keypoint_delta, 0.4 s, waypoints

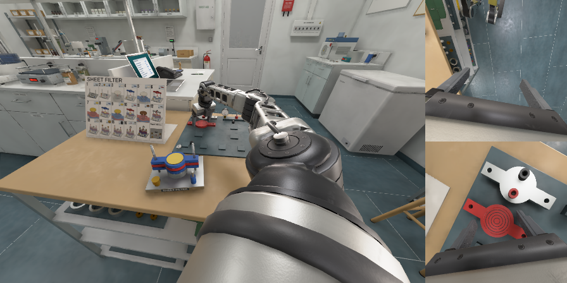R -63 375 705, -20 94 28, 82 0 57, 86. L -429 41 -113, 0 100 0, -47 0 -88, 110. Base. Head -62 36. Camera 1213, 0 59 81, 100 0 0

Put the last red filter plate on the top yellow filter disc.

R500506500500499500500499500 L500500500 B500500500
